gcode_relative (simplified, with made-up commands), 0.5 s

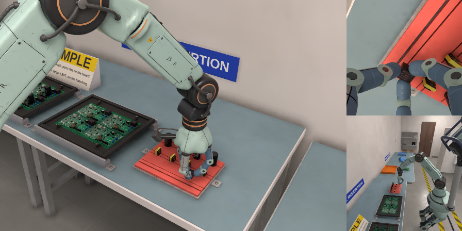R 474 -218 59, 1 -1 -100, 100 9 0, 13, tips 0 -13 145, 14 7 146, -13 7 146. Base. Camera -161 -539 682, 72 44 -54, 54 -84 4

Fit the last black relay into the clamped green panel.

G91 G1 X11.0 Y71.7 Z10.0 A-0.8 B0.8 C20.4 S0.0
